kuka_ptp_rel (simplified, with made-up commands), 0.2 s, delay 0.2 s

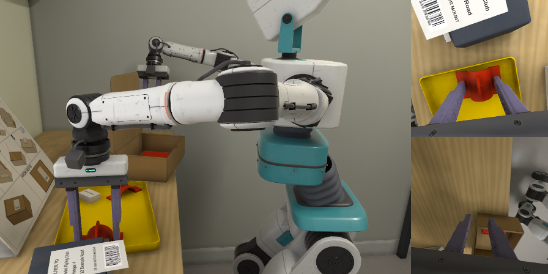R joints 103 41 -92 56 -64 95 -72, 579 -278 968, 0 37 -93, -100 0 1, 38. L joints 112 67 -121 90 -81 80 -51, 465 436 827, 0 0 -100, 95 32 0, 63. Torso joints 268. Base. Camera 181 967 1201, 12 -96 -27, -99 -14 3

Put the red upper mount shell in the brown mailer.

L: PTP_REL {A1 0.01, A2 -0.05, A3 0.01, A4 0.01, A5 0.01, A6 0.00, A7 0.05}
L: GRIP(56.9)
